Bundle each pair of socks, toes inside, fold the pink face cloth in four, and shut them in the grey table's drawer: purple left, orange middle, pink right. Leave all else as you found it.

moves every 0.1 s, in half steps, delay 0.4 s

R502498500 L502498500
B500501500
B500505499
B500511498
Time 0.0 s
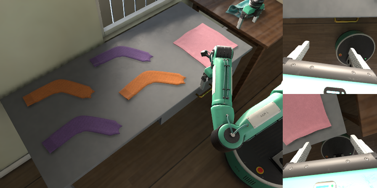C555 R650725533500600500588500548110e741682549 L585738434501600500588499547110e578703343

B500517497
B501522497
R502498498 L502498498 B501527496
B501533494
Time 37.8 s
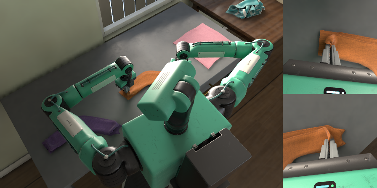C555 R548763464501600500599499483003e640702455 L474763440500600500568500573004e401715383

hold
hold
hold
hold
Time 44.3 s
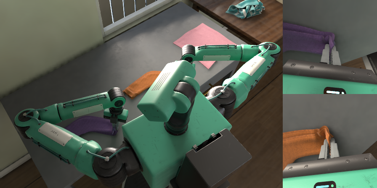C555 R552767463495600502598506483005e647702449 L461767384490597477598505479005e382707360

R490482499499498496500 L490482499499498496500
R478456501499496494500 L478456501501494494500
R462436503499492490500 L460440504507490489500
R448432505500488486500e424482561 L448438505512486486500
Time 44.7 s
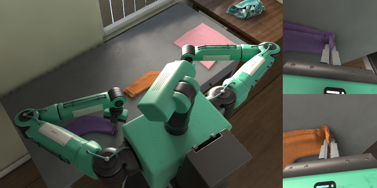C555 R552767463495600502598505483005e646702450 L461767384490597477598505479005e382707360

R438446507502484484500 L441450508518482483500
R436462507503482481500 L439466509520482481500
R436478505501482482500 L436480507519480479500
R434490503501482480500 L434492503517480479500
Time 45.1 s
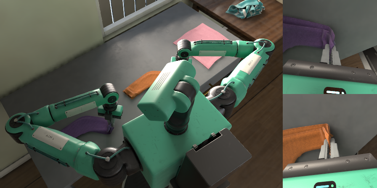C555 R545756464501600501599499488005e637700458 L454756386499598482599499486005e376701347

R431506498501482478500 L433508499513478478500
R430518492501480478500e380490539 L433520495511478476500e500510387
R438532490501480476500e385480530 L438532492507480475500e504508398
R448540491501482478500e394478521 L448540491505482477500
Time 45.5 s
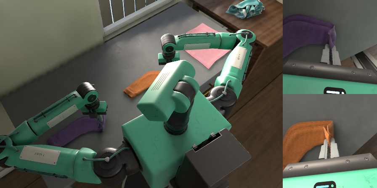C555 R531751466515599503599485502005e615698470 L440751388515599496599485499005e370701321

R465542495501488482500e421484513 L467542495501488482500
R481536497500494488500e450494507 L484536498500492488500
R496522499 L496520499
R502508500500498500500
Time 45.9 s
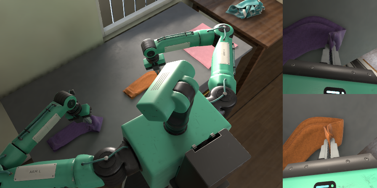C555 R517757464532595506593468515005e591695477 L426757386532595505594468512005e371703300

L504498499500500500500
R502498498
R502498498500500500540 L502500500500500500540
hold
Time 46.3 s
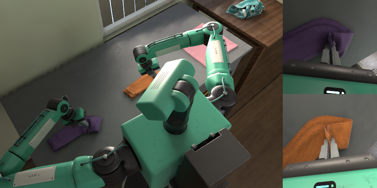C555 R515762464537593507591463518005e585694478 L424762386536593506592463515005e371704296

hold
hold
hold
hold
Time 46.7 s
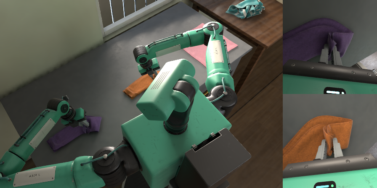C555 R515762464536593507591463518039e585694478 L424762386537593506592463515031e371704296

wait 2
R502500500 L502498500
R502500502 L504496499
hold
L502498500
hold
R502498498500500500509 L502498500500500500509
R494482497497496505500 L494480497497494505500
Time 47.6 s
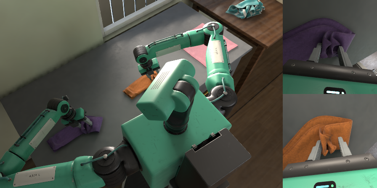C555 R515762464536593507591463518045e585694478 L424762386537593506592463516045e371704296

R483458494493488509500 L481456495493488511500
R468442486492482513500 L466442489492480515500
R456440476490476518500 L453440478490474518500
R442452464490472518500 L438454464490470518500
R433470453490472516500 L428472449492470515500
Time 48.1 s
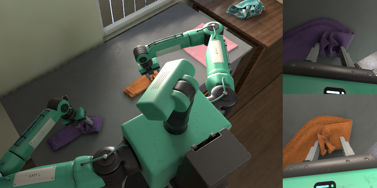C555 R514760464534594506591465521054e585693478 L423760386534594506592465519054e371702296

R424484444492470515500e437496501 L421484440492468515500
R423490440494470515500e435494499 L418490437494468515500
R425502440496470515500 L423502438496468515500
R425518442496470515500 L423518440496468515500
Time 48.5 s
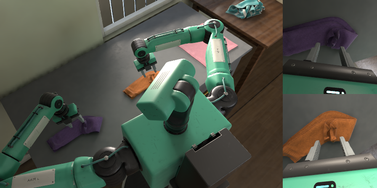C555 R503749458522597505589478539054e579690478 L412749380522597505590478538054e373698287

R435530451496474513500 L434526447496472513500
R450532461497480510500 L448530459497478510500
R472522476499488506500 L470520474499486506500
L490508489
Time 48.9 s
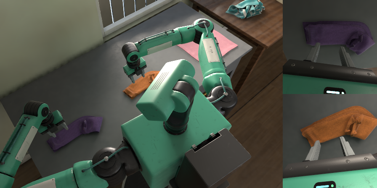C555 R486748446511599505580488559054e565691477 L394749367511599505580488559054e379697271

R502500500 L500500498
hold
R502500500
R504514499 L505512505500504500500
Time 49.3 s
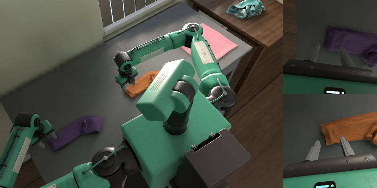C555 R477754438505600504572494569054e558695477 L384754359504600504571494570054e382696264

R506532499500498502500 L508530511500506502500
R508544499 L508542515500508502500
R508546499500498502500 L508544511500506500500
R506538499 L505536505500504500500
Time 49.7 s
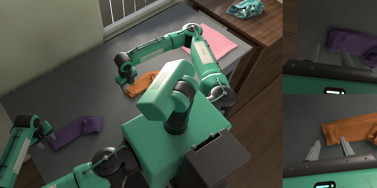C555 R477754439505600504572494569054e558695477 L384754359504600504571494570054e382696265

R504528499 L502528502
R502518500 L502518500
R502514500e496502499 L502512500
R502508500 L502506500
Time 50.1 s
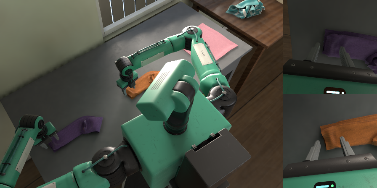C555 R478764439504600504571495570054e560701477 L385764362504600504575494566054e380698268

hold
hold
R502506500500500500460 L502504500498500500460
R502506500500500500460 L504504499498500500460
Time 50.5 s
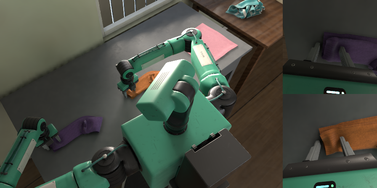C555 R478767439504600504571494570054e559701477 L385767362504600504575494566054e380698269

R502506500500500500460 L502504500498500502460
R502506498498500500490 L500506498498500502490
R502506498498500500493 L500506498500500500495
R502506500498500500491
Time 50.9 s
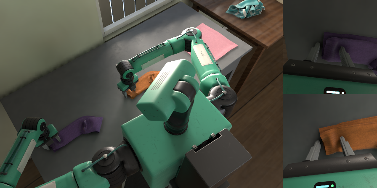C555 R478767439503600505571494570053e559701477 L385767362504600504575494566046e380698269

R502506500498500500490
R502508500498500500495
R504506499500500500494
hold
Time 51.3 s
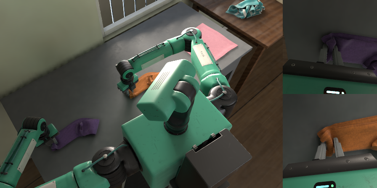C555 R478767439504600505571494570012e559701477 L385767362504600505575494566006e380698269

hold
hold
hold
hold
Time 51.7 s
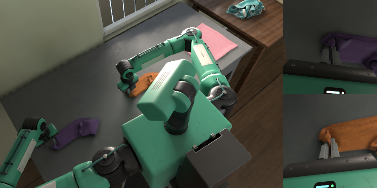C555 R478767439504600505571494570006e559701477 L385767362504600504575494566006e380698269

R511482507496504503500 L511480507496502503500
R521454517495506505500 L520454515495506507500
R532432530495510507490 L534432526495512509500
R541424537495516509500 L543424532495514511500
R553434545496522513500 L552432543496520513500e470494575
R558448554496526515500 L560446552496526515500e469490593
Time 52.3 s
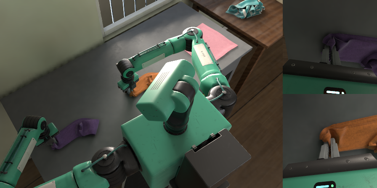C555 R479765440503600503572496569006e561701477 L386764364503600503576496565005e380698269

R564464556494528515500 L566462553494528515500
R566474553494530517500e615500486 L569474549492530517500
R567490543492530517500e612506480 L568488539488530518500
R563502534492528517500e603512473 L564500527486528516500
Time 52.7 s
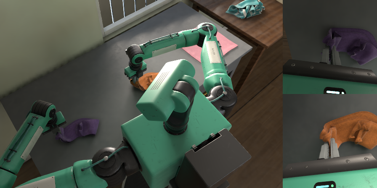C555 R490749450494600500582505557005e582695478 L398749373494600500585505553005e374697285

R560516522490528518500e601518470 L559514518482528515500
R557524514490528518500 L556522512480526515500e501496609
R550534511490524518500 L552534509480524515500e509480606
R544540510492522517500 L544538508482522515500e514464599
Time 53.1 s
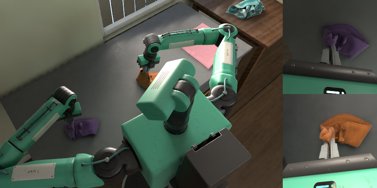C555 R503747460481598497591519538005e606696474 L412746382481598494592520533005e370696309

R531546506494516515500 L531544504488516512500e515474577
R516536502495510511500 L516536502491510509500e511482553
R506520499497506506500 L508522499e506488527
R502506498 Le504492512
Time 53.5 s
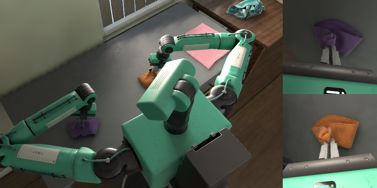C555 R513752463469595495593531521005e621698468 L422752384470594486594532514005e371695326

R502500498500500500500e498504500
Re496512501
L500500498
hold
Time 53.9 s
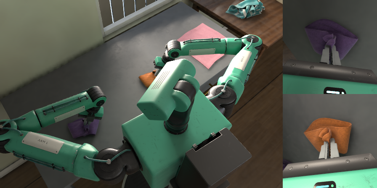C555 R516759463463593495592538513005e630702463 L425758385464592483592538506005e373690338

R500498498
hold
R498498498 L500498498
R498498498 L498498498
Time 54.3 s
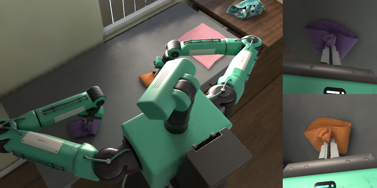C555 R516759463463593495592538514005e630703462 L425758385464592483592538506005e373690339

hold
R500496498
hold
hold
R500500498500500500540 L502500498500500500540
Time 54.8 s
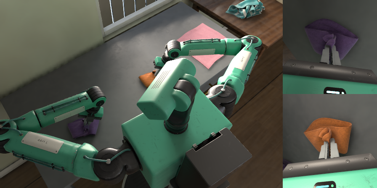C555 R516759463463593495592537514005e629703463 L425758385464592483592537506005e373690338

R500500498500500500540 L502500498500500500540
R502498498500500500540 L500498498500502500538
R502498498500500500521 L500498498
hold
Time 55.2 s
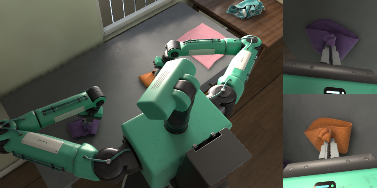C555 R516759463463593495592537514005e629703463 L425758385464592483592537506005e373690338

hold
hold
hold
hold
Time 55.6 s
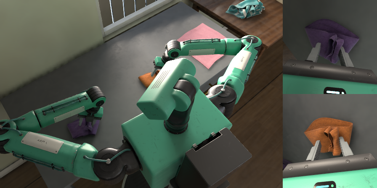C555 R516759463463593495592537514050e629703463 L425758385464592483593537506050e373690338

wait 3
R512498500503500490500 L512500500503498490500
R527500502503500479500 L524500501505498479500
R537500503504500471500 L536500499506498471500
R547498504505500467500 L547500502505498467500
R564496507505500463500 L563500503503496465500
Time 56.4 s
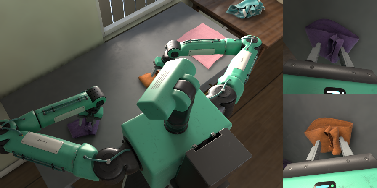C555 R516759463464593495592537514050e629703463 L425758385465592483593537506050e373690338

R574488510505500465500 L573492504501496465500
R562456508505500475500e510470497 L561456504501498476500
R541422502502500488500 L541422502500500488500e501466510
R524406501 L524408501e504452512
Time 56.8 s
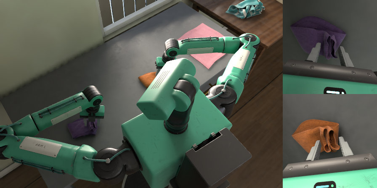C555 R525759464485599498598516515050e627701464 L434759386486598486598516509050e372692334

R516414500 L514416500500500498500e505454507
R508448499 L506450499
R502480498 L502482498
hold
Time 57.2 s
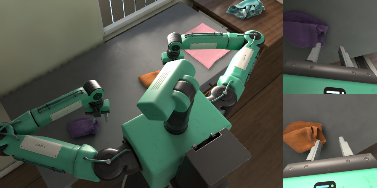C555 R537746466499600500599501515050e630694463 L445745387501599487599501510050e373688336

hold
hold
B500495499
B500486495
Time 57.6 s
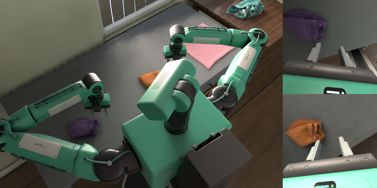C555 R538739466500600500599500515050e631692462 L446739387501599487599500510050e373684336

B500475492
B500465488
B500456485
B500448482
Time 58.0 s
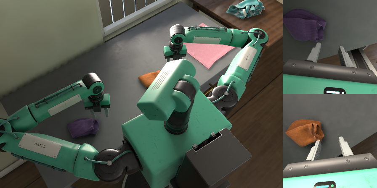C555 R539739466500600500599500515050e631692462 L447739387502599487600500510050e374684337

B500442481
B500437479
B500433477
B500431476
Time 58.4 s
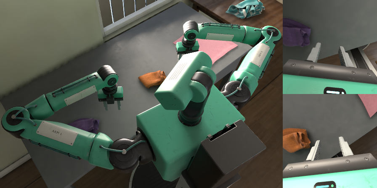C555 R558739475500600500599500511050e648692466 L463739399501599487600500506050e386684350

B500431476
B500432476
B500435477
B500440479
